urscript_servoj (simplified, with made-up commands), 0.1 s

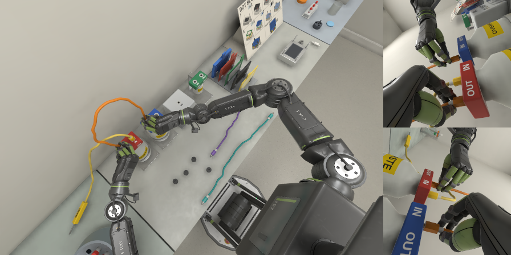R joints 77 35 -90 92 -62 -9 70, 634 2 1036, 94 27 -18, -22 94 26, 4, tips 12 36 125, 25 53 125, 4 56 127, -10 43 55, -22 42 50. L joints 49 47 -51 91 -38 18 31, 635 142 1026, 95 -26 -15, 22 94 -27, 4, tips 14 -34 124, 24 -53 126, 7 -52 126, -10 -42 56, -22 -42 51. Torso joints 400. Base. Camera 316 78 1670, 24 -25 -94, -76 -65 -2
right: servoj([1.3482, 0.6123, -1.5687, 1.6011, -1.0899, -0.1613, 1.2292])
right: rq_move(245)
right: set_thumb([0.012, 0.036, 0.125])
right: set_index([0.025, 0.053, 0.125])
right: set_middle([0.004, 0.056, 0.127])
right: set_ring([-0.010, 0.043, 0.055])
right: set_little([-0.022, 0.042, 0.050])
left: servoj([0.8639, 0.8173, -0.8982, 1.5807, -0.6653, 0.3179, 0.5389])
left: rq_move(245)
left: set_thumb([0.014, -0.034, 0.124])
left: set_index([0.024, -0.053, 0.126])
left: set_middle([0.007, -0.052, 0.126])
left: set_ring([-0.010, -0.042, 0.056])
left: set_little([-0.022, -0.042, 0.051])
set_torso([0.400])
set_base([0.000, 0.000, 0.0000])

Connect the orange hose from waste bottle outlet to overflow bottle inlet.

right: servoj([1.3473, 0.6104, -1.5657, 1.5961, -1.0926, -0.1561, 1.2306])
right: rq_move(255)
right: set_thumb([0.017, 0.058, 0.117])
right: set_index([0.022, 0.045, 0.122])
right: set_middle([0.006, 0.044, 0.121])
right: set_ring([-0.011, 0.043, 0.056])
right: set_little([-0.021, 0.042, 0.051])
left: servoj([0.8439, 0.8095, -0.9009, 1.5608, -0.6658, 0.3288, 0.5292])
left: rq_move(255)
left: set_thumb([0.020, -0.074, 0.104])
left: set_index([0.018, -0.031, 0.116])
left: set_middle([0.004, -0.031, 0.114])
left: set_ring([-0.010, -0.042, 0.057])
left: set_little([-0.021, -0.042, 0.051])
set_base([0.000, 0.000, -0.0002])
